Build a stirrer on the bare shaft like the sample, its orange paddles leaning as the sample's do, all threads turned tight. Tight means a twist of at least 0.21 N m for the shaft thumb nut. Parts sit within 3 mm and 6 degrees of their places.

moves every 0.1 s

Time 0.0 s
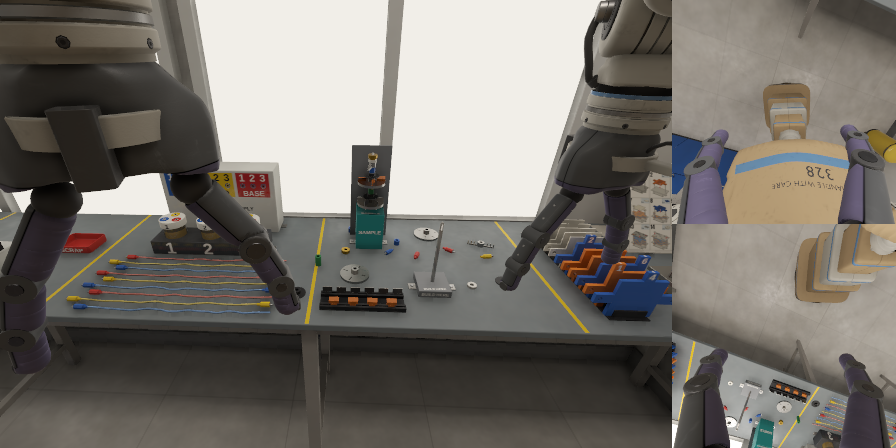C528 R560555323500600500405500468126t500426646i500574647e592488277 L471541287500600500595500532126t500575646i500426647e444483233 E481528

R499499498t500501500i500499500 L499499498t500499500i500501500
Rt500512500i500488500 L492504497500493499500t500488500i500512500
L480511496499483499500
Rt500511499i500489499 L468517495498473498500t500489500i500511500e456501511
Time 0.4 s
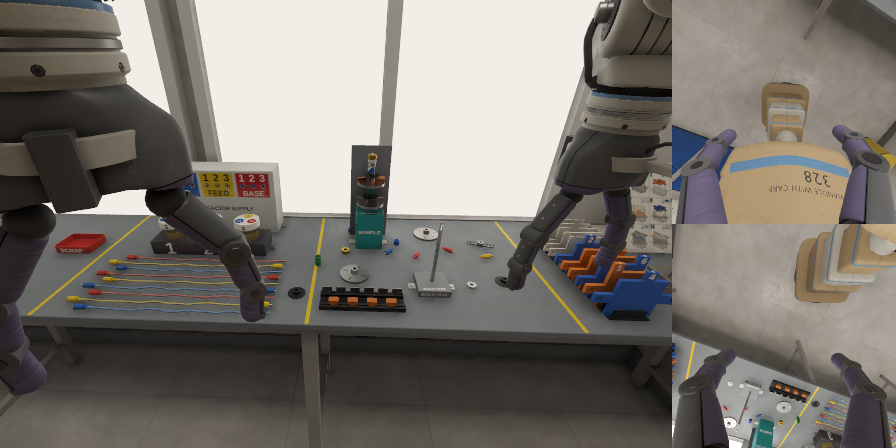C528 R560555323500600500405500468113t500435647i500564647e592488278 L467543287501600499591500542113t500565646i500435647e438483235 E481528

Rt500507499i500490499 L461522493498466497500t500493500i500510500e444503509
Rt500506500i500489500 L458524492498462496500t500494500i500511500e439509509
R500498498t500506500i500488500 L458525492498461497500t500495500i500511500e443512505
Rt500506500i500488500 L459525492497461497500t500494500i500511500e448514500
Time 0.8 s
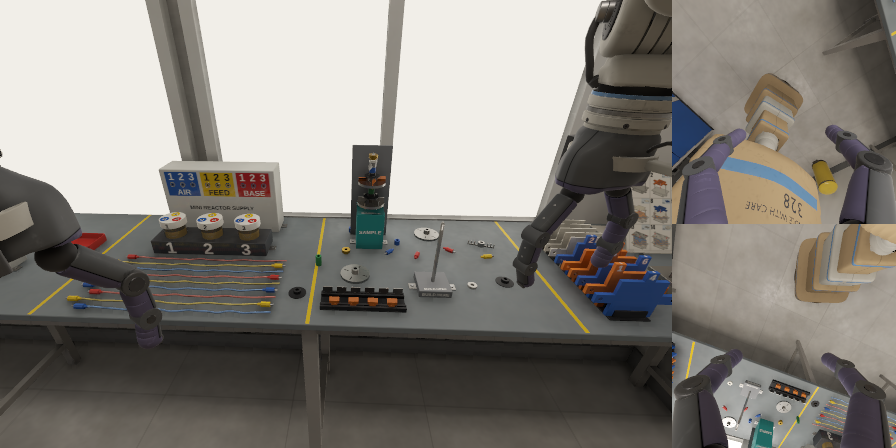C528 R560555322500600500405500468090t500444646i500550647e593488277 L449555284507600498551498586091t500556646i500449647e414486238 E481528

Rt500507500i500488500 L458525492497461497500t500493500i500511500e450517497
Rt500507500i500488500 L458525492498461496500t500493500i500511500e451521495
Rt500508500i500488500 L457525492499461496500t500492500i500511500
Rt500508500i500488500 L457525492500461496500t500492500i500512500
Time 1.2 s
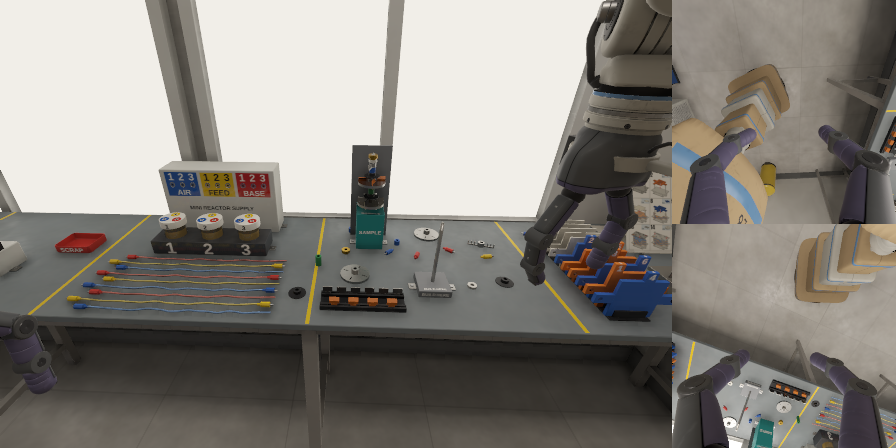C528 R560555322500600500405500468067t500453646i500537647e593488277 L432566282514599502498499600070t500547646i500461647e392495235 E481528

Rt500508500i500488500 L458525492501461496500t500492500i500512500
Rt500508500i500494500 L458525492502461496500t500492500i500512500
Rt500511500i500495500 L459524492502462497500t500492500i500506500
Rt500512500i500496500 L459525492502461497500t500489500i500505500e471526473
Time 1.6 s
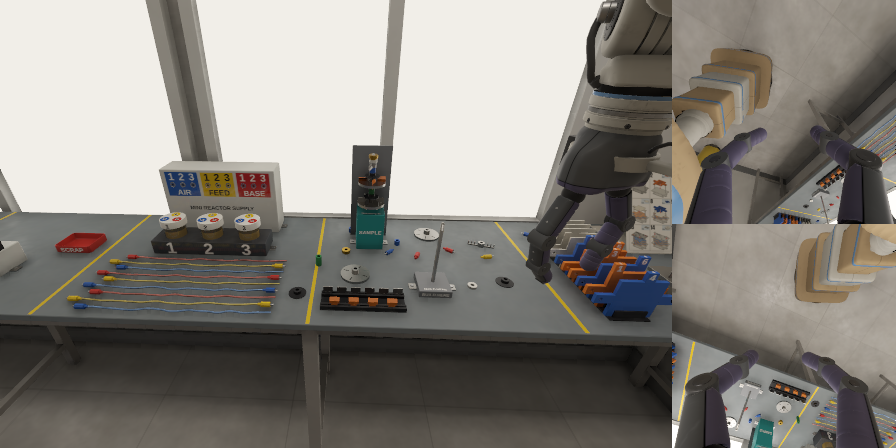C528 R560555322500600500405500468047t500464646i500528647e593488277 L415577279516598513444498583049t500538646i500473647e375507226 E481528

R500499499t500512500 L459524492502461497500t500488500e474526472
Rt500503499i500492498 L463522493502464497500t500497499i500507498e478525475
Rt500513496i500478492 L469519494502470497500t500487496i500521493e484522481
Rt500505499i500493498 L480512496501481498500t500494499i500507498
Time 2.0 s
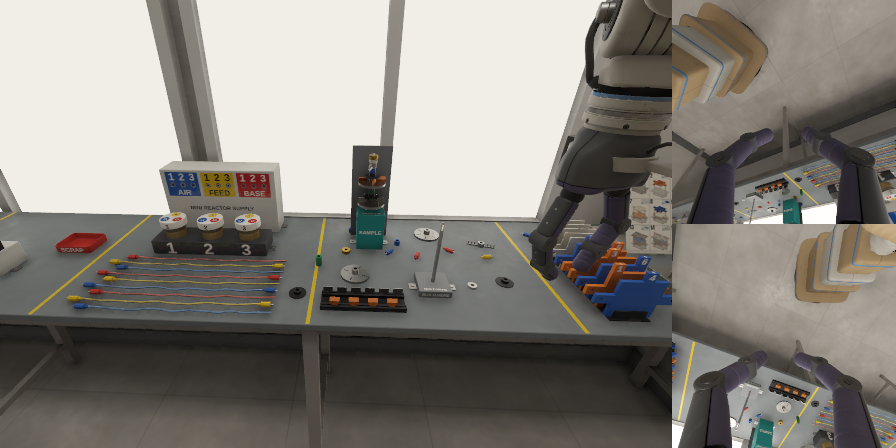C528 R560555323500600500405500468022t500476644i500515643e593488278 L400586277513597523412501548025t500526645i500484644e366518215 E481528

Rt500512497i500487496 L492504498501492500500t500486497i500514495
Rt500496502i500513504 Lt500502502i500488504
Ri500512504 L502498499500500501500
Li500487504
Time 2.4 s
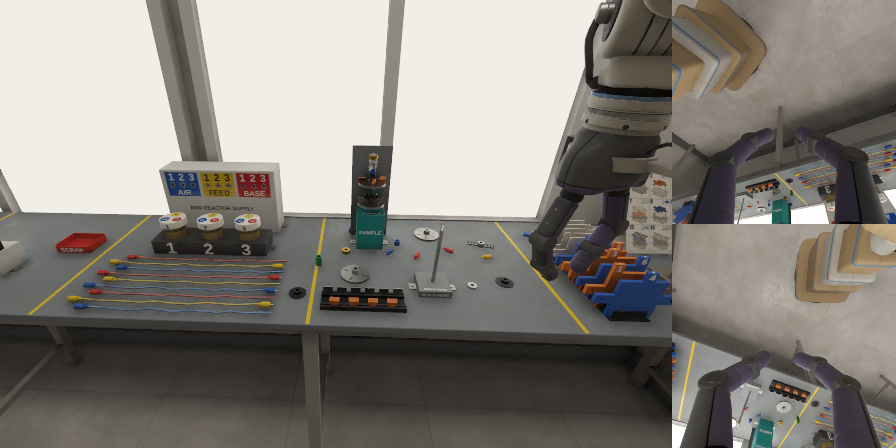C528 R560555323500600500405500468029t500476645i500522646e593488278 L399587277512597523411500545029t500524646i500478646e365519214 E481528

hold
hold
R501498498 L501497498
hold
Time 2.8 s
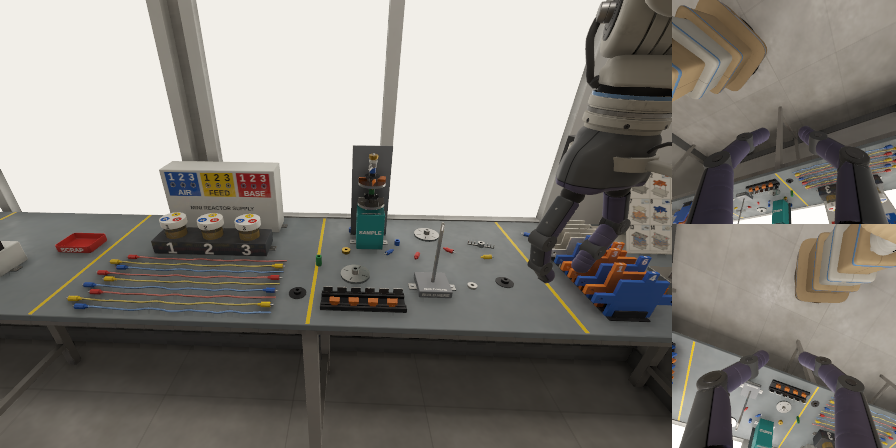C528 R560555322500600500405500468034t500474646i500525647e593488277 L399586277512597523411500545033t500525646i500475647e365519214 E481528

R501498498
hold
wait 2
R502499499
R505498499501501501500
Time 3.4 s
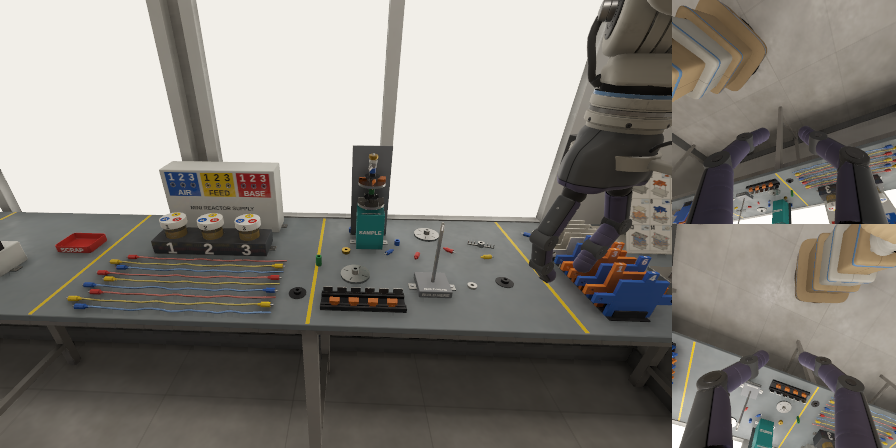C528 R561555322500600500405500468034t500474646i500525647e593488277 L399586277512597523411500545034t500525646i500475647e365519213 E481528

R509497500503502502500
R514496501504504503500e512503491
R518495502504505504500e514503487
R521495502505505506500e518505485
